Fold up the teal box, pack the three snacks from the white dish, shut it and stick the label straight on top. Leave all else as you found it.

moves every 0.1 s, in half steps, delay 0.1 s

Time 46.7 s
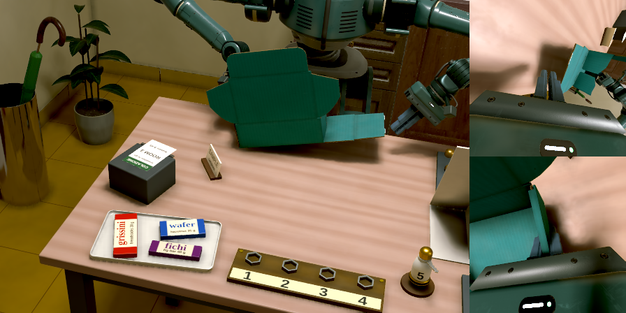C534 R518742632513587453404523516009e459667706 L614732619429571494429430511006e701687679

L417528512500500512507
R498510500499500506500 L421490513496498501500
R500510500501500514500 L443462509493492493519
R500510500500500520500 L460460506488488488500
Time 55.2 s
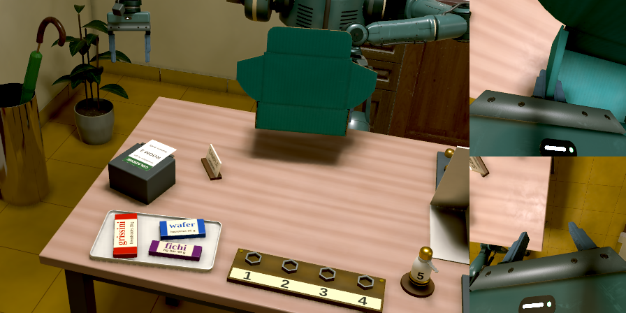C534 R440703657503595469400501493080e448673745 L581719614495589455401500511009e657664650

hold
L498498502
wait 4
B500498501
B499495502
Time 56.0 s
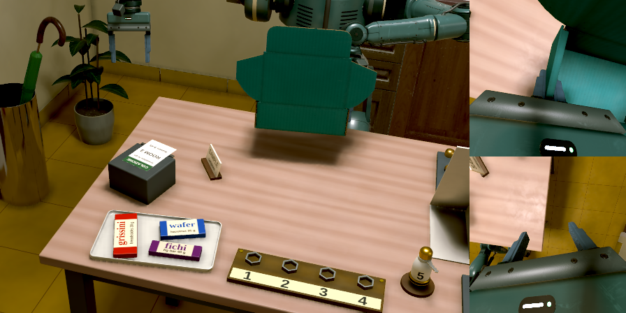C534 R440703657503595469400501493080e447673745 L581719614495589455401500511009e657664650

B499492503
B499490504
B499488505
B498486506
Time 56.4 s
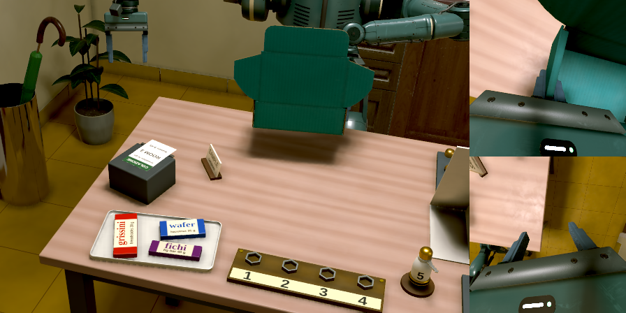C534 R438703656503595469400501492080e443673745 L578719615495589455401500510009e654664652

B498484507
B498482508
B498480509
B497477510
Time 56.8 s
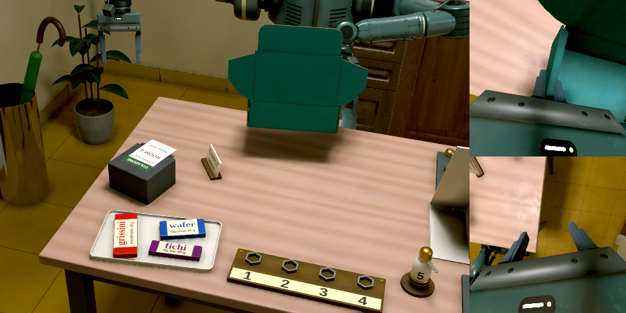C534 R432703655504595469401501489080e436673744 L574719618496589455400500508009e649664656

B497475511
B497474512
B497472513
B497470513
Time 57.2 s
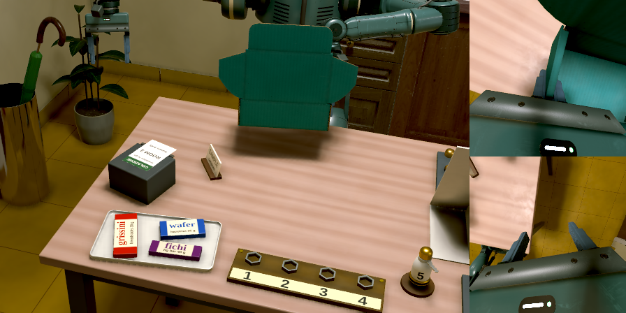C534 R424703653505595469401501485080e425673742 L567719621498589455400500504009e641664662

B496468514
B496467514
B496466515
L500500500 B496465516
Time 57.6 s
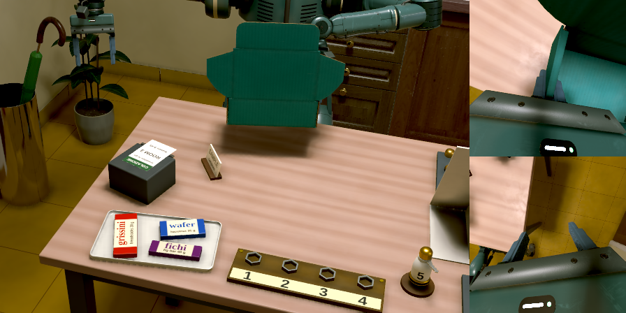C534 R415703651506595470402501481080e411673739 L560719624500589455400500500009e630664669

B496464516
B496463516
B496462517
B496462517
